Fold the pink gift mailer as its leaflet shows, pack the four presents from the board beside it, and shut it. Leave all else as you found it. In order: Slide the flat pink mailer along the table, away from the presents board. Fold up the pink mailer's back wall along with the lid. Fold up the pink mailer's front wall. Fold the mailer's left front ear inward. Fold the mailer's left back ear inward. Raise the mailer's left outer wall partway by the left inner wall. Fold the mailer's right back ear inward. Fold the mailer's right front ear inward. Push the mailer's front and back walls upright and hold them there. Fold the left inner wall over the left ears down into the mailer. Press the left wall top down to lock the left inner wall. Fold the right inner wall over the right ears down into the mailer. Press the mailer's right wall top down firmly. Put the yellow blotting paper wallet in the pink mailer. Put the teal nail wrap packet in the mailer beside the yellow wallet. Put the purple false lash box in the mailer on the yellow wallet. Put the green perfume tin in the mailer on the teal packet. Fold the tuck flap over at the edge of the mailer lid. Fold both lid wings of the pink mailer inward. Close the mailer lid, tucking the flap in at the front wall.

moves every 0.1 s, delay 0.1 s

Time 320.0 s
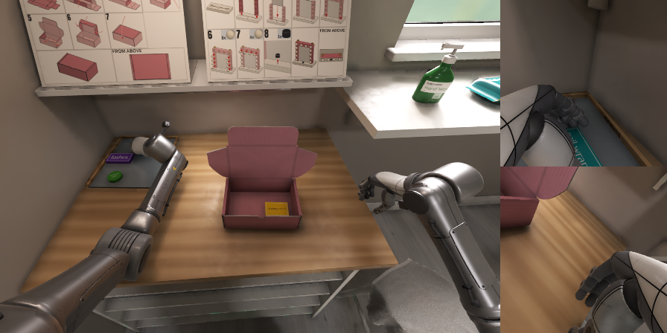C545 R592638347500600500469500595036t514525634i525577635m507577635r489577632e618628248 L399645425497572569599512493075t511495634i525409635m507399635r489396631e428623301 E502545

Lt499495500
L499500499t499495500i500498500r501502500
Lt499493500i500499500r501503500
Lt499492500i500501500m500506500
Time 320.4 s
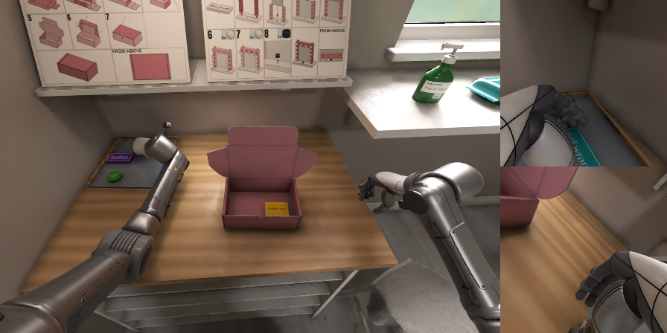C545 R592638347500600500469500595036t514525634i525577635m507577635r489577632e618628248 L399645425496572569599512493076t511495634i525407636m507399635r489395631e428624301 E502545

L499499499t499490500i500502500m500507500r500504501
L498499498t499490500i500503500
Lt499490500
Lt499491500i500500501m500505500r500502500
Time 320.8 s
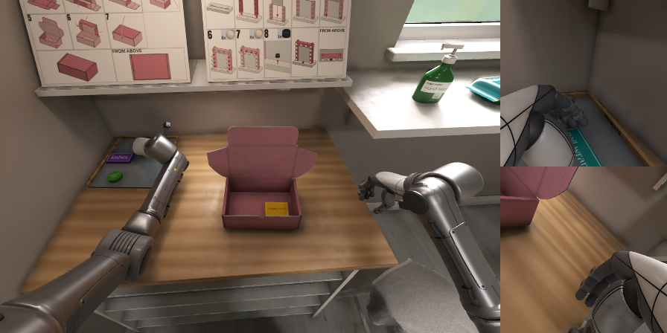C545 R592638347500600500469500595036t514525634i525577635m507577635r489577632e618628248 L399645424497572569599512493075t511495634i525409636m507399635r489396632e428624300 E502545

Lt499493500i500498500r501500500
Lt499494500i500497500
Lt499497500i500499500m500502500r500501500
Lt500501500i500502500m500501500
Li500502500m500499500r499500500
